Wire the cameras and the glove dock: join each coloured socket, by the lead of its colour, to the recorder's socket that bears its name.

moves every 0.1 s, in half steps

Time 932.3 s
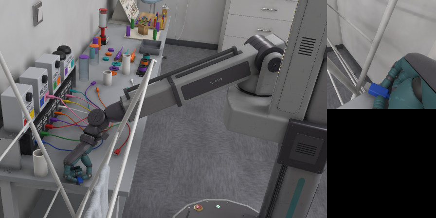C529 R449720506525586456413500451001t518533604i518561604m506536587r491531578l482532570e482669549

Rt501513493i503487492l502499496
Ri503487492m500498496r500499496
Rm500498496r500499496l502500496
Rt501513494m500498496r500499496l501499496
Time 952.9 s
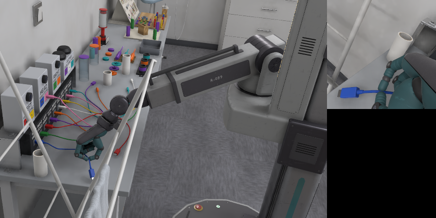C529 R454708521506595469402500482000t519540603i522554603m507533570r492529564l483531557e501653551

R498498537500514500500
R500498535500514500500
R500498524500510500500
R500498512
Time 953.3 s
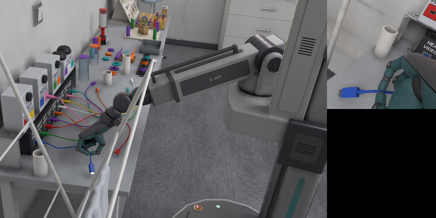C529 R454708527503595469400500490000t519540603i522554603m507533570r492529564l483531557e503652554

hold
hold
R499508508500502500500
R500516514498504500500
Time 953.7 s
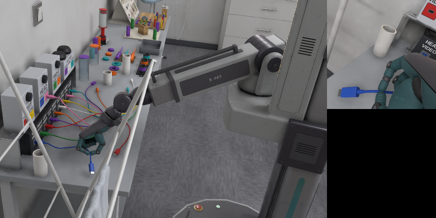C529 R454708528503595469400500492000t519540603i522554603m507533570r492529564l483531557e503653555

R501520518496504501500
R501522518496504501500
R501522516496504499500
R500518514
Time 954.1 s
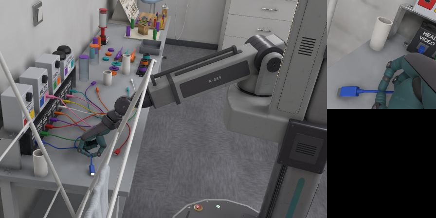C529 R455712531502594467400500494000t519540603i522554603m507533570r492529564l483531557e504657558

R500516512498502500500
R500516512498502500500
R500516510496502499500
R500514510
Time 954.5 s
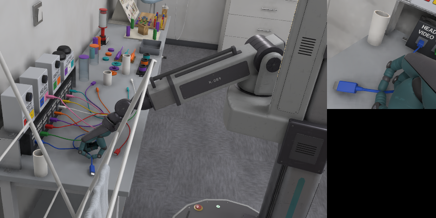C529 R455716533501594465400500496000t519540603i522554603m507533570r492529564l483531557e504660560

R499514508498502500500
R499514508498502500500
R499510506
hold
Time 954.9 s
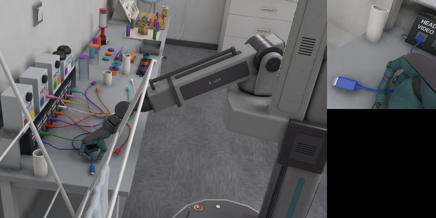C529 R455719535501593463400500497000t519540603i522554603m507533570r492529564l483531557e504663561

hold
hold
R500498502498500500500t500505497i499494496m500500501r500501500l500500502
Rt499498501i498501499m500501507r500500504l501500506
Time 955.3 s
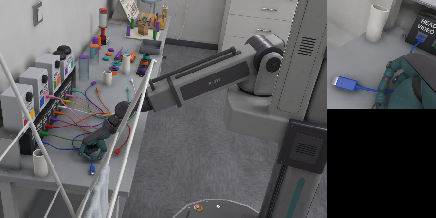C529 R455719535501593463400500497000t519540603i522554603m507533570r492529564l483531557e504663561

Rt499491502i497510502m500501513r500501510l500501511
R498500502t499488502i496514503m500503511r500501507l500501507
Rt500488501i497514502m499503509r500501504
Rt500494501i498507501m499502506r499501503l500501502
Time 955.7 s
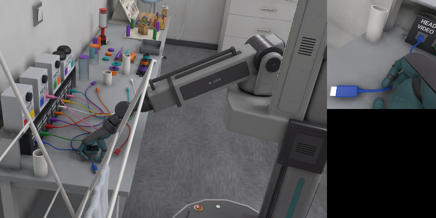C529 R455719535501593462400500497008t518529605i518567605m507535583r492530573l482532565e504663561

Rt500498499i499502500m500501503l500501503
Rm500501502r499501503
Rr500501503l500501502
Rm500500501l500500502
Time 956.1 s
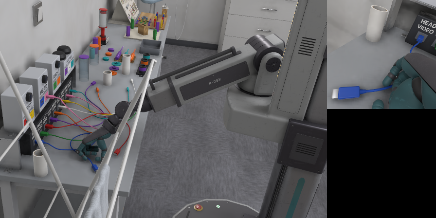C529 R455719535501593462400500497011t518527604i517569605m506536586r491531577l482532568e504663561

hold
Rl500500502
hold
R500492502t500501500i500498500
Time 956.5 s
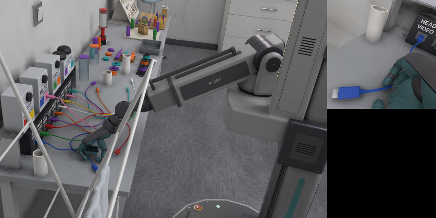C529 R455719535501593462400500497011t518527604i517569605m506536587r491532578l482532570e504663561

R500478502t500505499i501495498m500499498r500499497l501500499
R498474500500494498500t500502499i500498499m500500499r500500499l500500501
R498482500498484498500t499500500i500501500m500501500
R496492499493476497500t500498501i500502501m500501501
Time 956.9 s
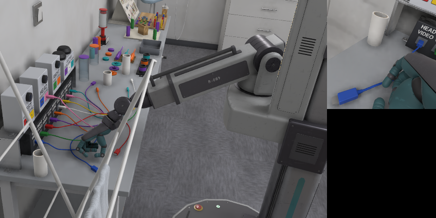C529 R455715534503592462400500492007t517529603i518567604m506536586r491532578l482532570e503660562

R495496497491470497500
R495496495493468497500
R497496496493466497500
R497498496491466497500
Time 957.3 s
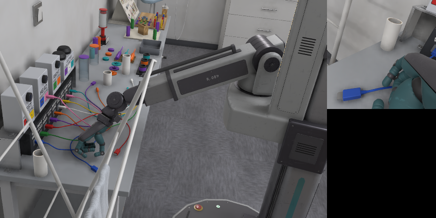C529 R454714533513591460404501472010t518528604i518568605m506536587r491532578l482532570e496660567

R495498497491468497500
R495496497491468497500
R497496496493468497500
R497498496493472497500
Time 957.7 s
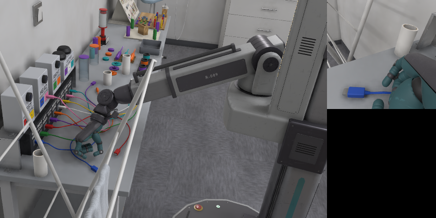C529 R454713532525588460415500447010t518528604i518568605m506536587r491532578l482532570e487661571

R498500498495478497500
R498500500495486497500
R498498500
hold
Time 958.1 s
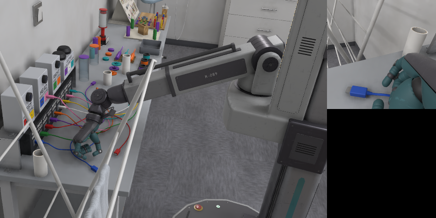C529 R454713531531586461422500438010t518528604i518568605m506536587r491532578l481532570e482662572

hold
hold
R508506488500498500500
R518512477500496502500
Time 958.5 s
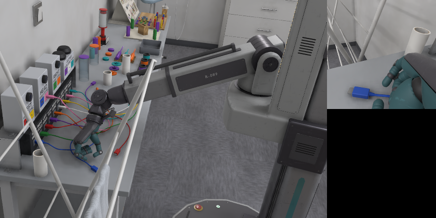C529 R455714529532586461422500437010t518528604i518568605m506536587r491532578l481532570e482663571

R521516470500494502500
R520516472500494500500
R513516482
R509518492500498500500
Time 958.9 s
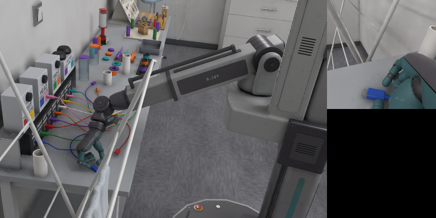C529 R459717524532587462424500435010t518528604i518568605m506536587r491532578l481532570e485666566

R504518497
R502518498
hold
R500504502
Ri499500501l501500501
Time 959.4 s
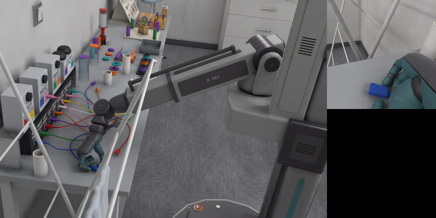C529 R459720523532587462424500434009t518528604i518567605m506536587r491532578l481532570e485668565

hold
Rt499502500i499499501
Rt499505500i500496500
Rt500505500
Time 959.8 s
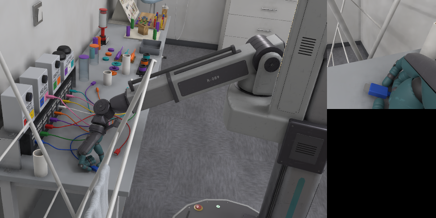C529 R460720523532587462425500434006t518530604i518565604m506536587r491532578l482532571e485668565

Ri501496500
Ri501496500
Ri500496500
Rt499498500i499500500
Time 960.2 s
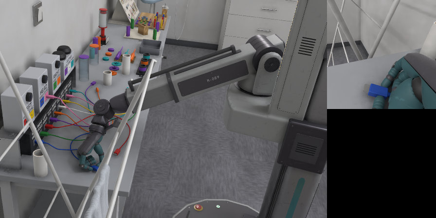C529 R460720523532587462424500434002t518533604i518562604m506536587r491532578l482532571e485668565

Rt500504498i501495497m500499498r500499498l501500499
Rt500509496i502490495m500498496r500499496l501499497
Rt501513494i503487493m500498496l502499496
R500502502m500498496r500499496l502499496
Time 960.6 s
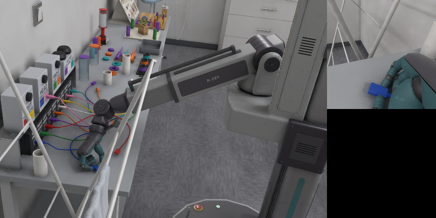C529 R460720523532587463425500434000t519533604i522559603m506535583r492531575l483531567e485668565

Rt500513494i501488494m500498496r500499496l502500496
Rm500499496r500499496l501499496
Rt500513493m500499496r500499496l501499496
Rt501513493i500487493m500499496r500499496l501499496
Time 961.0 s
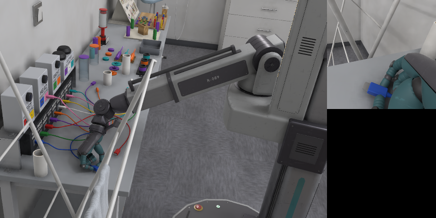C529 R460720524533587463425500434000t518534604i521560604m507533578r492530571l484530562e485668565

Rt501513492i501487492m500499496r500499496
R500502502t501516491i502485490m500499496r500499496
R500494502t501520488i504481487m500499496r500499496l500501499
R500484502t502520487i505481486r500500496
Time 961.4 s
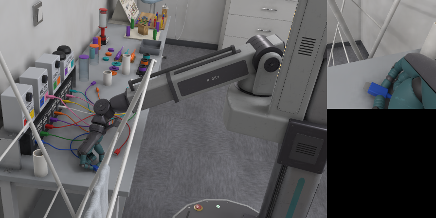C529 R460720524533587463425500434000t518535605i519559604m507532574r492529568l484530559e485668565

R498476502t502519488i504482488m500500497r500500496l500501499
R498476502t501514491i503487492m500500497r500500496l500501498
R500486502t501510494i502491495r500500496
Rm500501498
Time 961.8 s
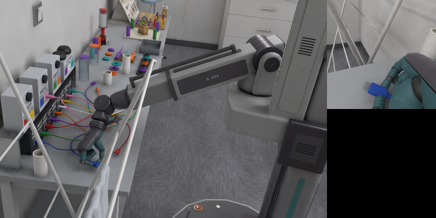C529 R460715523532587462425500434000t518534605i519560604m507532570r492529564l483531556e486664565

hold
Ri502490494
R498496502
R498480502
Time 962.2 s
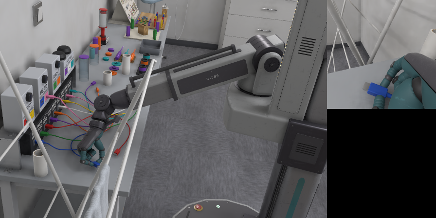C529 R460715523533587462425500434000t518534605i520560604m507532569r492529564l483531556e485664565

R498464502500502500500
R500456502500510498500
R501454504500518498500
R501458506502528498500
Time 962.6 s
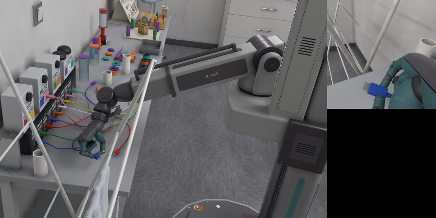C529 R460705524530587460419501442000t518534605i520560604m507532569r492529564l483531556e488656565

R501464506502534498500
R503466506500538498500t501511494i501488493l501500501
R503464506500538498500t501513492i501487491
R503464506501538496500t500510494i499489494
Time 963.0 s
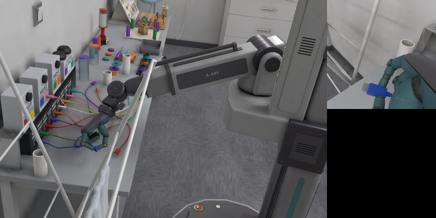C529 R460698524519586454406503466000t518534605i522559604m507532569r492529564l483531556e498649564

R501466506501538496500t501511493i498489493
R501466504502536498500t502513492i501487492
R501466504502536498500t502515491i503485491
R503466506502538498500t502517489i503484489
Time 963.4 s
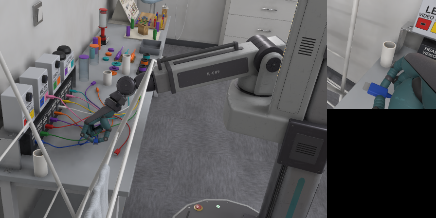C529 R460691525509587451400506493000t518534605i520559604m507532569r492529564l483531556e506642560

R501466504500538498500t502519487i503482487
R492468501500538498500t503521486i504481486
R482472499501538496500
R480470499501538496500
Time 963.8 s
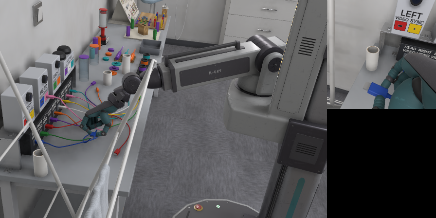C529 R457684525497587451403508521000t518534605i519559604m507532569r492529564l483531556e511636554

R482468499502538498500
R488468498502538498500
R492466499500538498500
R497466505499538496500
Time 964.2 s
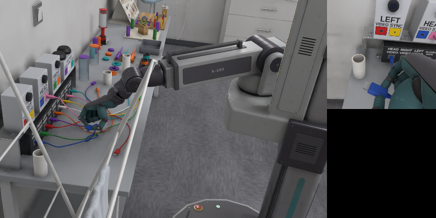C529 R455677525485587454412510547000t518534605i519559604m507532569r492529564l483531556e512629546

R498470511501538496500
R497474521502538498500
R499478531502538498500
R497482541501538496500
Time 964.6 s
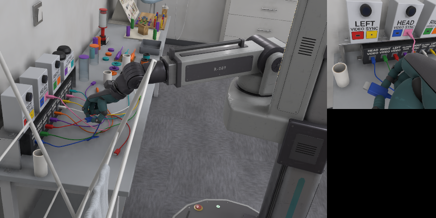C529 R455672529475588460429511569000t518534605i519559604m507532569r492529564l483531556e513624542

R490486548501538496500
R476492553502538498500
R462498553502538498500
R454500554501538496500
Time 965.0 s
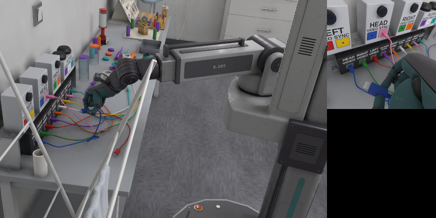C529 R449670540467589469451512587000t518534605i519559604m507532569r492529564l483531556e507622542

R453500557501538496500
R453500557502538498500
R452500555502538498500
R452500555501538496500
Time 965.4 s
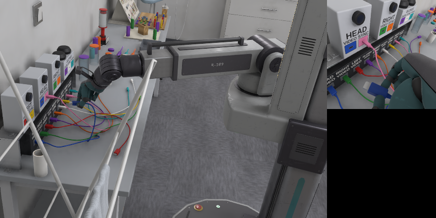C529 R439670552462590480478513597000t518534605i519559604m507532569r492529564l483531556e493622544

R452500555501538496500t502517489i504485490
R450502555502536498500t501512492i502489493m500500499r500500498l500500499
R448504553502536498500t501510494i502491495l501500500
R445514546502530498500l500500501
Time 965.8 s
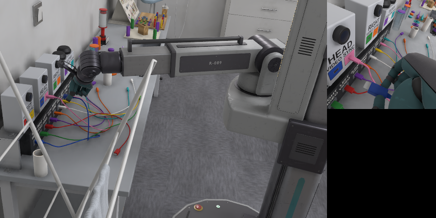C529 R428671564460591491504512599000t518534605i519559604m507532569r492528563l483531555e477622546

R443524534502522498500m501500500r499500499
R443534522
R447538513500504500500
R455536508500502500500t501511493i502489493m500500501
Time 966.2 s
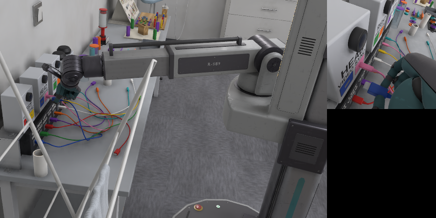C529 R418677568461592494512512599000t518534605i519560604m508532569r492528563l483531556e462627548

R463530506t501510494i502490494
R476518504i501490494
hold
hold
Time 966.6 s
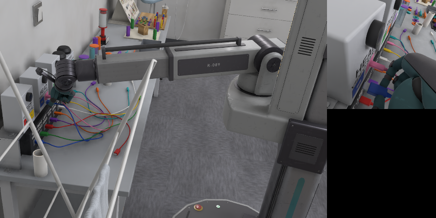C529 R412682568461592494512511599000t518534605i521560604m507532570r492528563l483531556e456631548

hold
hold
hold
R494498501497502496500
R488498500497504492500
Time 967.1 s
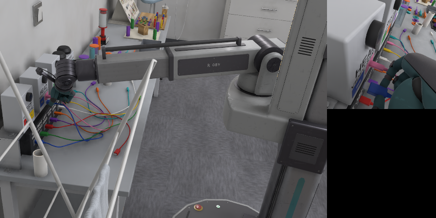C529 R412681568461592494513512598000t518534605i521560604m507532570r492528563l483531556e456631548

R488500502
R490502504497500496500
R490500504
R490498504
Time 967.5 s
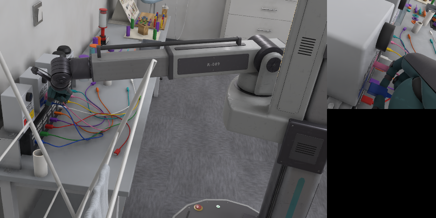C529 R410682568464593493514513598000t518534605i521560604m507532570r492528563l483531556e452630549

R492498503t502511494i500489493
Rt503513493i501487492
Rt503515491i502485490
Rt504517489i504484489
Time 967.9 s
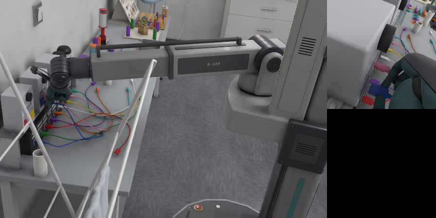C529 R410681568464593493514513598000t517534605i519559604m507532570r492528563l483531556e452630549

R496502503t504520487i505482487
R502502502t504521486i504481486
R509500503
Rt503519488i504483488
